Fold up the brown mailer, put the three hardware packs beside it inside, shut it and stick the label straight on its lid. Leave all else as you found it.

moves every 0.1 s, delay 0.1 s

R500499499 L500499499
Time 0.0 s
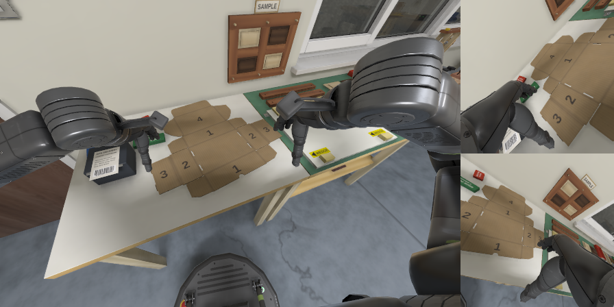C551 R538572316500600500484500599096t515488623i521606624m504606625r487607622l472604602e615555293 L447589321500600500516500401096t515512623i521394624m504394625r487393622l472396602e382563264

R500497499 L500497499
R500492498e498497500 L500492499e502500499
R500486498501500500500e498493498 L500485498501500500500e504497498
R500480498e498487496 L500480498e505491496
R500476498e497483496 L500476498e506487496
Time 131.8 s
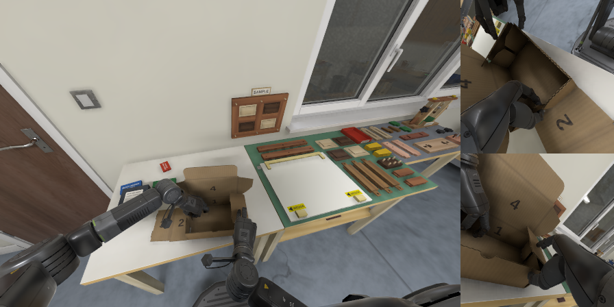C542 R511660316501587549513451586066t515523624i523601626m506607625r490540566l478539560e576636233 L457672334470594515405470493025t517458622i521444621m498391622r487393622l473397603e399606272

R502503504502482500500t498502500
R500505503502482500500t497502499i501498500
R499506502499483500500t495502499i501499500
R499507503496483499500e529487522
R500507504493483498500t497499500
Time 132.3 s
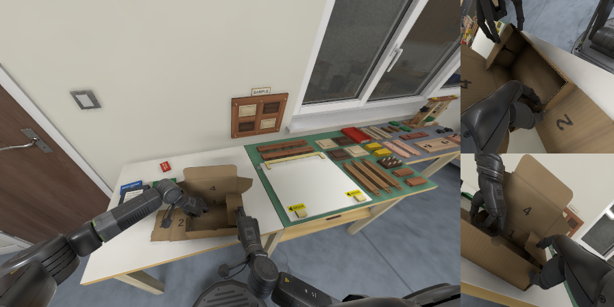C542 R511661317486587548486450586062t513525624i523600626m506607625r490540566l478539560e592631240 L456672334470594515405470493025t517458622i521444621m498391622r487393622l473397603e399606272

R500506504491485497500
R500505504489487496500
R499505505487488495500t502498501 L500510498
R499505505486490494500t503498500
R499506505485493493500t504498500m500498500
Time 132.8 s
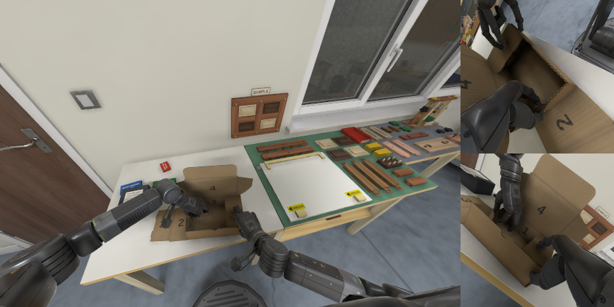C542 R510663318482594529463466586064t513525624i524599626m506608625r490540566l478539560e602625254 L456672334470594515405470493025t517458622i521444621m498392622r487394622l473397603e399606272

R499506505484497493500t503499500m500497501
R499506505483501493500m500498501
R499504503487502494500t499501500
Rt498501500
hold
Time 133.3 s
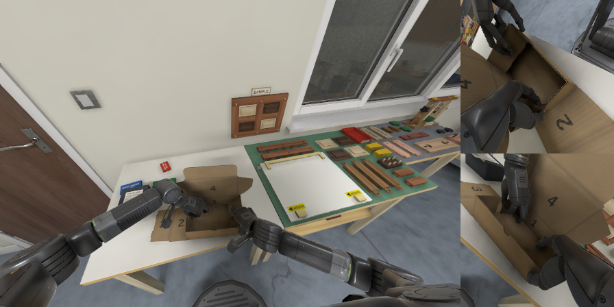C542 R510665318492599506458491590065t516523624i524598626m508610625r490540566l478539560e599624267 L457672334470594515405470493025t517458622i521444621m498391622r487393622l473397603e399606271

Rt498501500
hold
R502502502499499499500t500481501i500500499m498492501
R505501502498493498500i500494499m498486501e508491511
R506501502498486496500i500491499m499484501e513485517
R507500503498483496500i500497500e514482518
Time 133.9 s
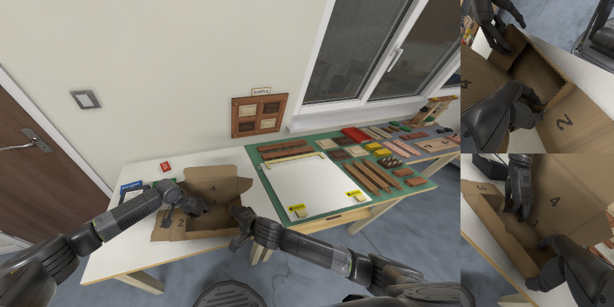C542 R510665318493600505453492588076t515511625i524596626m508609624r490540566l478539560e600622269 L457672334470594515405470493025t517458622i521444621m498391622r487393622l473397603e399606272

R506500505498483496500t500496499i500497500m499486501e512482518
R505501507498483496500m498487501
R504501509499482497500i500501500m498492501
R505501508498482497500t501512500i500496500r500501498l501500499
R506501508498482498500t501528498i499488500m499488500r500500497l501500497
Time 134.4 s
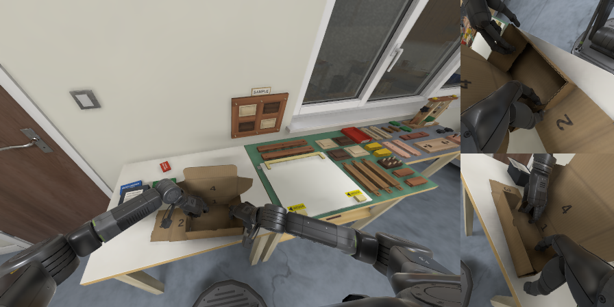C542 R512664321498600503426497567075t515503624i524591626m507597625r490540566l478539560e606613278 L457672334470594515405470493025t517458622i521444621m498392622r487394622l473397603e399606271

R506501508498482498500t502537494i499482499m499483499
R506501508498484499500t500490500i500503500m500492500r500500501l500500501
Rm499493500l500500502
R503501503499497499500t499473502i501512500
R502502501500500499500t499490500i500504500m499494500
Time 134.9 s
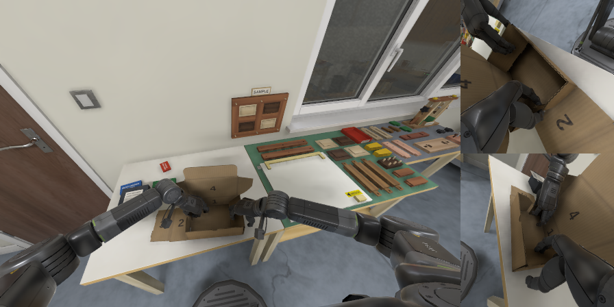C542 R514664323499600500412499547065t516510625i524587626m507592625r490540565l479539559e609605285 L457672334470594515405470493025t517458622i521444621m498392622r487394622l473397603e399606271

Rm499494500
Rt500501500i500499500m499493500
Ri500501500m499497500
R501501504500495500500t500506500i500495500m499499500
R500501508500487500500t500511500i500490500m499500500
R499501511500482499500
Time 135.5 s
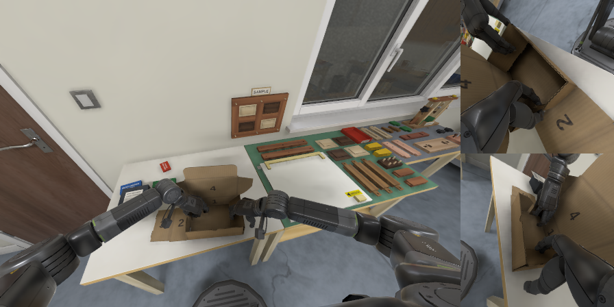C542 R514664324499600500410499545070t515505625i524589626m507591625r490540566l479539560e608605286 L457672334470594515405470493025t517458622i521444621m498391622r487394622l473397603e399606271

R497501512500480499500t500510500i500490500
R495500510500480500500t500509500i500501500
R495500510500480500500t500509500
R495501508500479500500t500502499i499497499m500496500l500500499
R494500507500480500500r500500499
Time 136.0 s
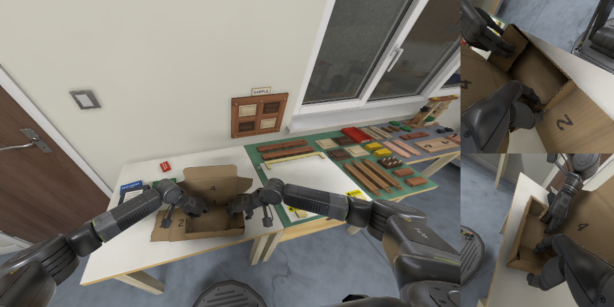C542 R513664328500600500401500512050t515521625i524581626m506592625r490540566l479539560e605600295 L457672334470594515405470493025t517458622i521444621m498392623r487394622l473397603e398606271

R495500505500485500500t500502499i499491499m500493499r500500498l500500498
hold
Rm500496500
Rt500503500i500495500m500497500r500500499l500500499
Rt500503500
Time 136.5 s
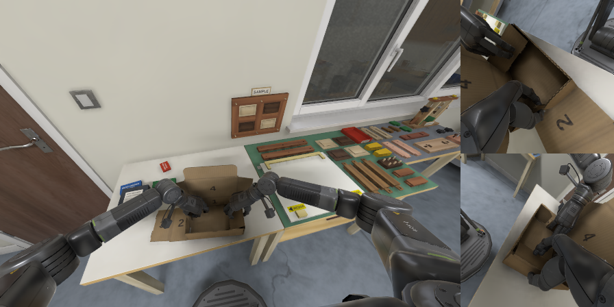C542 R511664330500600500400500491042t515522624i524575625m506584625r491540564l479539558e600600299 L457672334470594515405470493025t517458622i521444621m498392622r487394622l473397603e399606271

R500501501t500504500i500494500m500498500
R499503501499499502500t500504499i499494499m500498500
R498504502499498503500t500506499i499493499m500497500
R499504502500499503500t501508499m500497500r499501499
R500504501500500501500t500509498i499494499l500500499
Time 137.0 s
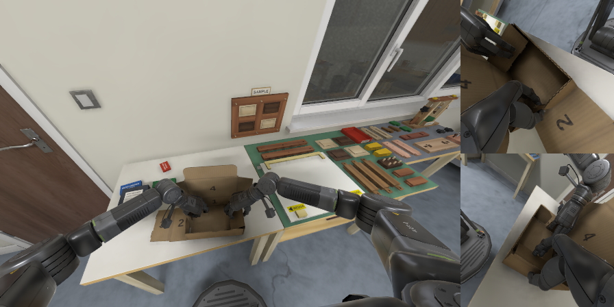C542 R510665330498600500400498491039t515523624i524572625m506581625r491540563l478539557e600600298 L457672334470594515405470493025t517458622i521444621m498392622r487394622l473397603e399606271

R501504501500500498500t500511498i499494499m500497500
R501504502500500496500t500511498i499492499r500500499
R502504502500500497500i499491498m500497499
R503503501500500497500t500510498i499489498m500497499r500500499l501500499
R503503501500500496500t500511498i498488497m500496499
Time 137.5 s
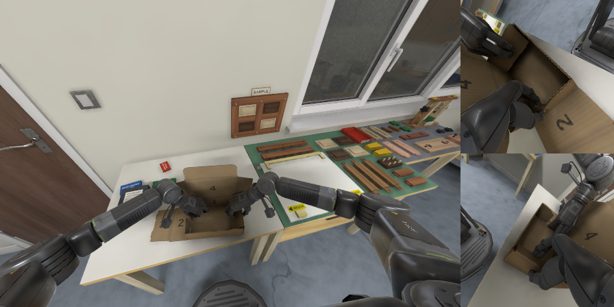C542 R511666330501600500401501490031t516528623i524572626m506577625r490541562l478540556e600600299 L456672334470594515405470493025t517458622i521444621m498392622r487394622l473397603e398606271

R503502502500500496500i498487497r500501499
R503502502500500497500t501510498i498485497m500496500l500501499
R503502501500500497500t501510498i498484497
Rt500510498i498482496m500496500r500500499
Rt500511497i498480494m500495498
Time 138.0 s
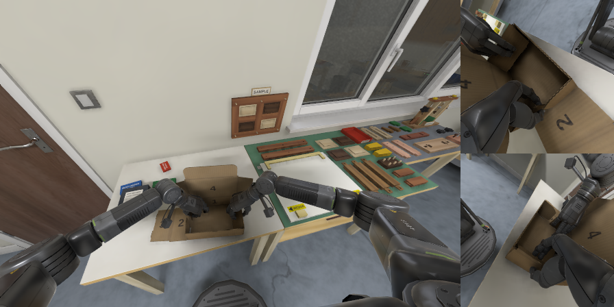C542 R512666330506600500401506490022t516534622i524571626m506572624r490542561l478540555e599599300 L457672334470594515405470493025t517458622i521444621m498391622r487394622l473397603e399606271

Rt501513496i498479494m500494498r500500499l500500499
Rt501514496i497478494m500493498
Rt501515495r500500499
Rt501517495i497478493m500493498
Rt501518494i497477493m500492498r500501499l501500499
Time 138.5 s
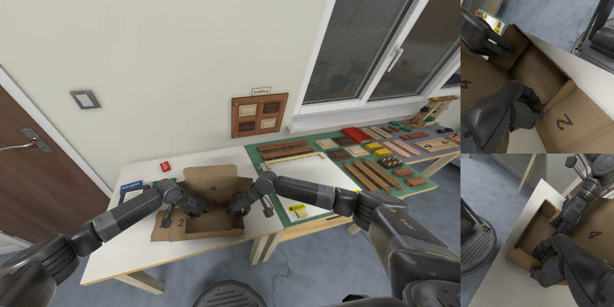C542 R512666330507600501401507490020t516534622i524570626m506570624r490541560l478540554e599599300 L457672334470594515405470493025t517458622i521444621m498391622r487394622l473397603e399606271

Rt501517494i497479493m500493498
R501502501500500505500t500508498i498490498m500497499r500500499
R501502500499500512500t500499500i500501500m500501500r500499501l499500501
R500501500498500516500t500499500m500502500r500499501
R498502500498500517500t500498500i500502500m500503500
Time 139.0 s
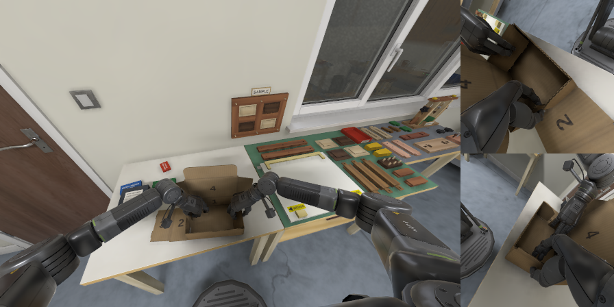C542 R512666330500600500400500490021t516534623i524570627m506570624r490542559l479540553e601600298 L457672334470594515405470493025t517458622i521444621m498392622r487394622l473397603e399606271

R498506500499500513500t500498500i500502500m500503500
R498510500t500498500i499502499m500503500
R497513500i499502499
R496512500
R497514499i500502500m500499500
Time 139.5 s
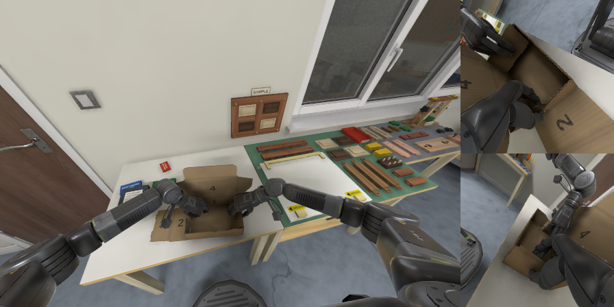C542 R511667331483598499402483490030t516528623i524574626m506574624r490541558l477540554e603603293 L456672334469594515405470493025t517458622i521444621m498392623r487394622l473397603e398606271

R497516499t499502500m500498500
R497517499
R497518499t499503500i500499500
Rt498499501i500497499m500502501r500499506l501499502
Rt499500501i499495499m500500501r500498511l502499505
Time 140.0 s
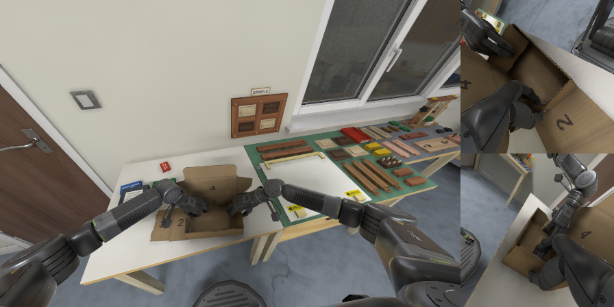C542 R510668332482598501402483490032t517527623i524576626m506573624r490542555l477540554e602604294 L456672335469594516405470493025t517458622i521444621m498392623r487394622l473397603e398606272

Rt499505500i499494499m500497500r500499508l501499503
Rt500512498i499492499m500494499r500500505l501501499
R499517498496499500500t499511498i500494499r499501503l501501498
Rt499508499i500497500m500499500r499501502l501501498
Rt499505500i500500499m500502501r500500502l500500498
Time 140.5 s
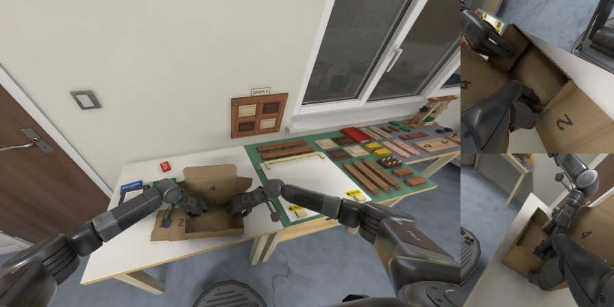C542 R510668332483599502402483490029t517525623i523569625m506569624r490543555l479540556e602604294 L456672335469594515405470493025t517458622i521444621m498392622r487394622l473397603e398606272

Rt499502500i500502500m500503501
R499514498496500500500t499507499i500499500m500501500r500499504l500500498
R500510498497500498500t500520495i499492498m499493497e497500502
R500505498497500497500t502533489i498485496m499486495e498496505
R499499498497500495500t503534487i498484495m499487495r500500503l500501498
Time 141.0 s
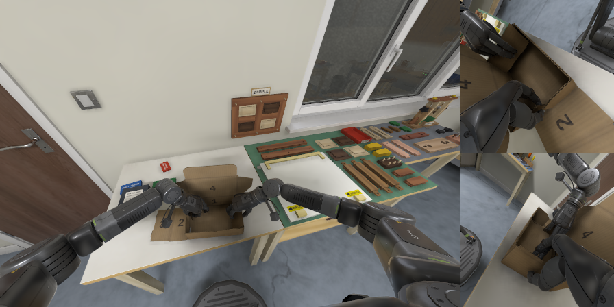C542 R510668331485599501402485490029t517525623i523569625m506570624r490543554l478540554e601604295 L456672334469594515405470493025t517458622i521444621m498392622r487394622l473397603e398606272

R498495498498500494500t503535486i499485496m500488496r500500501
R497493499499500494500t503535485i499485495m500488495
R498492500499500495500i498483495m500486495
R499494500499500495500t503535484i498483494m499485494
R500496500500500495500
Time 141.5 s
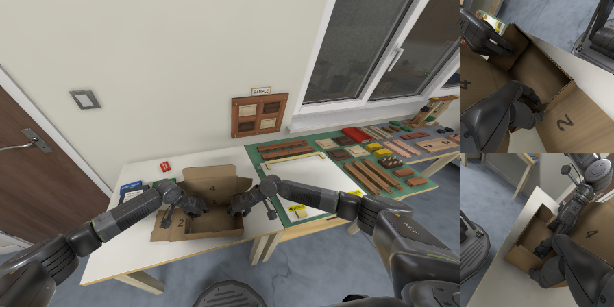C542 R511667330496600500401496490019t516531623i523565624m506565623r490544556l478541552e601600298 L457672333470594515405471494025t517458622i521444621m498392622r487394622l473397603e398606271

R502497501500500495500i498483494l500501499
R503497501500500494500
R503497501500501495500
R503498500500501496500
hold
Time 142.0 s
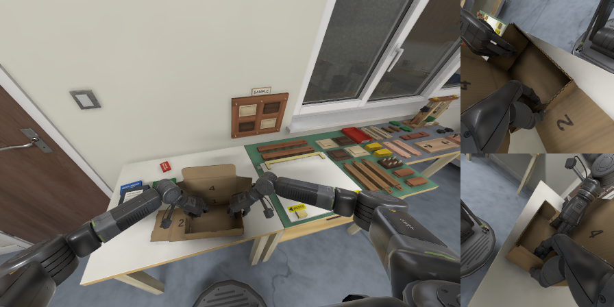C542 R512667330505600501401505490016t515533623i523565625m505565624r490543556l478542551e599599300 L457672333471594515404471494025t517458622i521444621m498392622r487394622l473397603e399606271

R503498500500500499500t504531485i499482493m500484493l501500500
hold
hold
R502499500499500506500t503521491i498488496m500490496
R502500499498500513500t500505498i499497499m500497499
R502501499498501518500t499500500i499501500m500501500
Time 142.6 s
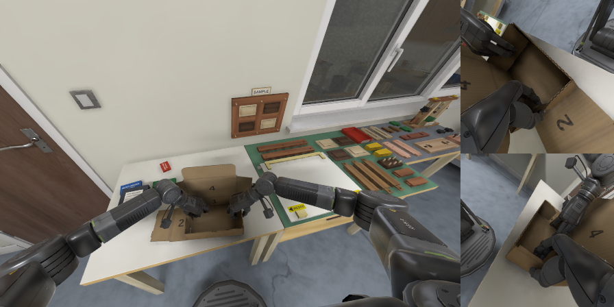C542 R512667330503600500401503490016t516533623i524564625m505565624r490543556l478542551e600599299 L457672333471594515404472494025t517458622i521444621m498392622r487394622l473397603e399606271

R502501500498501517500t499500500i500502500m500502500
R500504501499500512500t500501499i500502500m500503500
R498507501t500501499i500502500m500503500 Lt499481491m509504504
R497511500t500494499i500507500m500507500r500499502l500499501 Lm509506505
R498513500t500489500i500513500m501511501r500496505l501497503 Lt498480491m509506505
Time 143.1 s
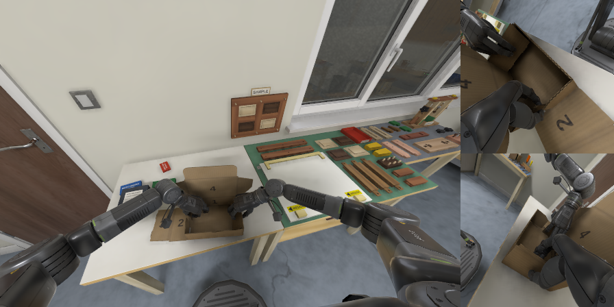C542 R510668330480598499402480490026t516526624i523568625m505568624r490544555l478542551e603604293 L456673334470594515405470493025t518458622i521444621m499392623r487394622l473397603e398606271

R498515500t499489500i500513500m501509501r500498508l500499504 Lt496480490m509507504
R498517499i500507500m501504501r500498513l500499504 Lt495480490m508505504
R500518498t500498500i500499500m501499500r500498515l501499506 Lt493480490m509504502
R501519498t500501500i500496500r499499516l501499505
Rm500499500r499499517
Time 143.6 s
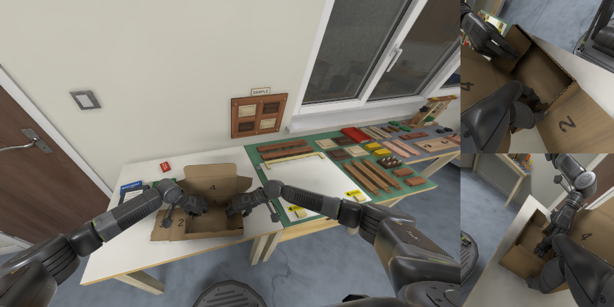C542 R509669331480598502403480490049t515515624i523581625m506578625r490541555l478540556e601604294 L457672335471594516404472492023t518458622i521444621m503396627r488394622l473397603e398606272

R502519497r499500518
Rr500500518
Rt500501500r500501517
Rr500502516
Rt500502501r500501511
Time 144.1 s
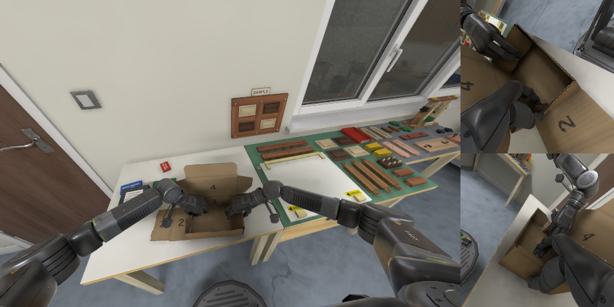C542 R508670331481598501402481489047t515515624i523577625m506577625r490542569l479539559e601605294 L457672335471594516404472493023t518458622i521444621m505396627r488394622l473397603e399606272

Rt500503501r500500510
R505505498497501498500t500500501i500496500m500495500r500497499
R506497498497501496500r500496496
R506490498498501493500i500496500m500495500
R505488500499501492500i500496500m500495500r501497494e504485510
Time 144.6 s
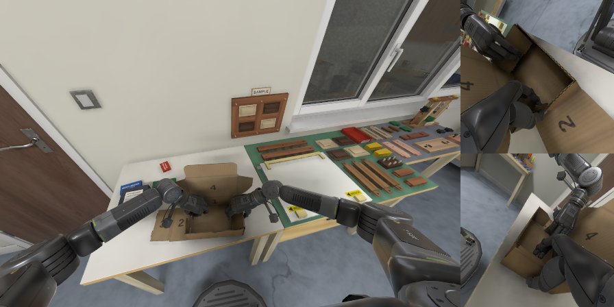C542 R509670330483599500402483490045t514515625i523575625m506575625r489544573l479539559e601604294 L458672334471594516404472493023t518458622i521444621m505396627r488394622l473397603e399606271

R504492500500501491500i501496500m500499500
R503496500500500490500
R502498500501500491500t501503499i500501500m500498499
R502500500501500492500t501510498i499497499m500494498r500500499
R502501501500500493500r500501498l500500499
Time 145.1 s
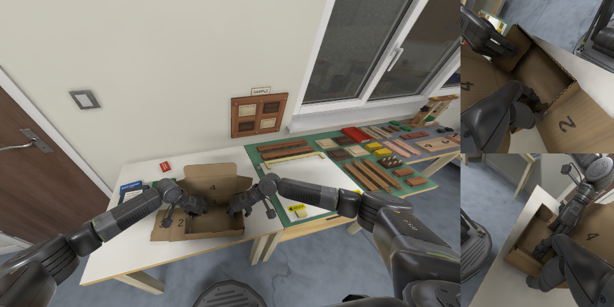C542 R511666330500600500400500490042t515515625i524573625m506573626r490540566l479539559e600598299 L457672334471594516404472493023t518458622i521444621m505397627r488394622l473397603e398606271

R502500501500500495500l500500498
Rt500503500i500496500m500494499r500500498
hold
Rt500502500i500496500m500494499
Rt500502500i500495499m500493498
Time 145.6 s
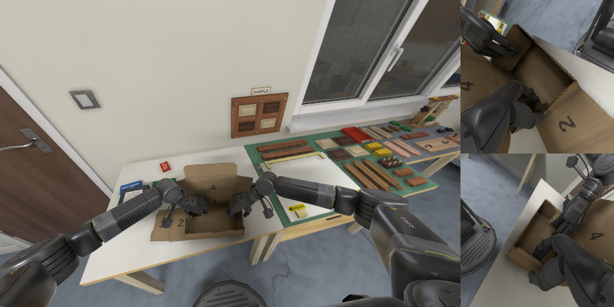C542 R512666330507600500401507490030t516525623i524571625m506570626r491540563l479539557e599598301 L458672334471594516404472493023t518458622i521444621m505396627r488394622l473397603e398606271

Rt500502500
Rt500502500
Rt500502500i499496500m499494499
Rt500502500i499496500m499494499
Ri499496500
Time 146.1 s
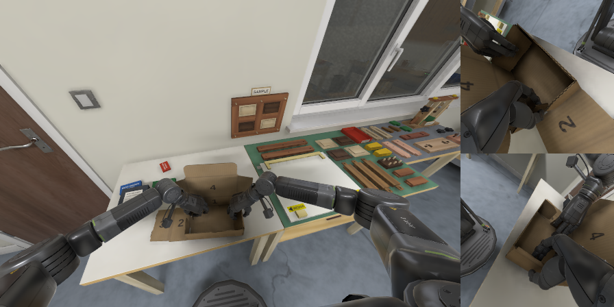C542 R512666330507600500401507490026t516527623i524568625m507568626r491540563l479539557e599598301 L458672334471594516404472493023t518458622i521444621m505396627r488394622l473397603e398606271

R500499500t500502500i500495499m500493498
R499499500t500502500i500495499m500493498
Rt500502500i500495499m500493498
R500499501t500502500i500495499
Rt500502499m500494498
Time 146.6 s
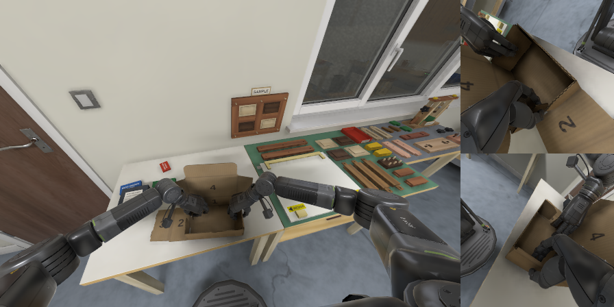C542 R512666329507600500401507490020t516530623i524565625m506565626r491540563l479539557e599598301 L458672334471594516404472493023t518458622i521444621m505397627r488394622l473397603e398606271

Rt500504499i499495499m500493498
Rt500505499i499495499m500493498r499501499l500501499
Rt500505499i499495499m500493498
Rt500507499i500494499m500493498
Rt500508498m499492497r500500499l501500499
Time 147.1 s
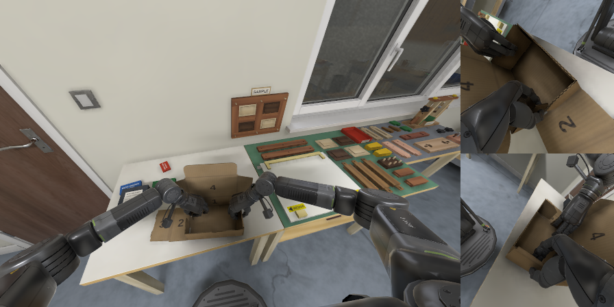C542 R512667330507600500401507490014t516532623i523562625m506562626r490541563l478540557e599598301 L457672334471594516404472493023t518458622i521444621m505397627r488394622l473397603e398606271

Rt500509498i499494499m499492497
Rt500511497i499493498m499491496r500500499
Rt501512496i499492497m500490496r500500499l500500499
R498499500t501513496i499492497m500490496
Rt501514495i499492497r500501499
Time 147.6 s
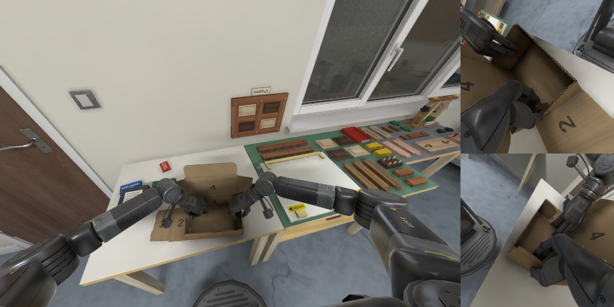C542 R512667330507600500401507490010t516534623i524560625m506560625r490541561l479540556e599598301 L457672334471594516404472493023t518458622i521444621m505397627r488394622l473397603e398606271

R498498500t501515495i498492498m499490496r500501499
Rt501517494i498491497m499489495l500500499
Rt501518494i498490497m499488495r500500499
Rt502520492m499488494
Rt502521492i499489496m499487494r500500499
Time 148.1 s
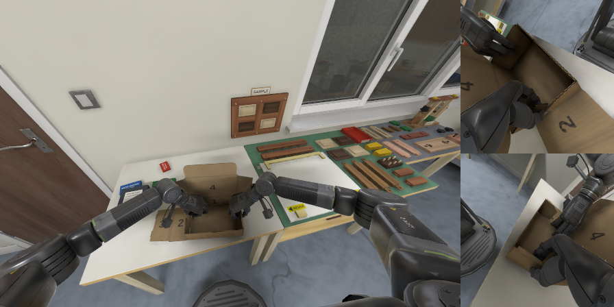C542 R512667330507600501401507490009t516534623i523558625m506558626r490542560l478540554e599598301 L457672334471594516404472493023t518458622i521444621m505397627r488394622l473397603e398606271

Rt502522491l501501499
Rt502523491i498489496m500487493
Rt502524490i497489496m500486493r500501499
hold
Rt503526489i498488495m498485492l500500499
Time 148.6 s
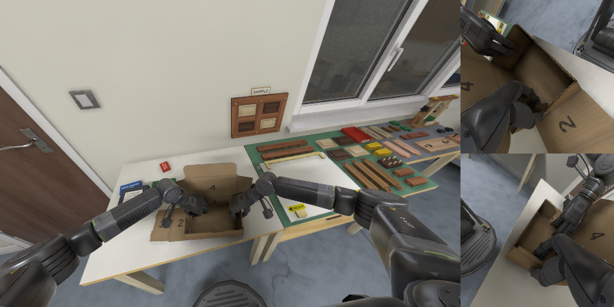C542 R512667330507600501401507490007t516535623i523557625m507557626r490542559l479541553e599598301 L457672334471594516404472493022t518458622i521444621m505397627r488394622l473397603e398606271

R499498501
Rt503528487i498487494r500500499
Rt503529487i497486494m499484491
hold
Rt503530486i498485494m499483490r500500499
